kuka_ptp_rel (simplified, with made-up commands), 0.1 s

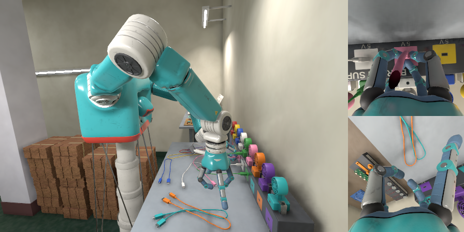R joints 96 75 -124 108 98 -49 38, 409 -383 132, -1 0 -100, 100 9 -1, 13, tips 0 -13 111, 90 0 114, 0 13 111, -92 0 112. L joints 77 13 -113 71 18 -57 71, 594 46 45, 82 -3 -57, -34 77 -53, 9, tips 0 17 122, 16 0 121, 0 -6 117, -4 0 116. Torso joints 519. Base. Camera 318 -886 465, -6 98 -19, 100 5 -5

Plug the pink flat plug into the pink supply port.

L: PTP_REL {A1 0.46, A2 0.78, A3 0.16, A4 2.18, A5 -0.05, A6 -1.26, A7 0.26}
L: GRIP(9.2)
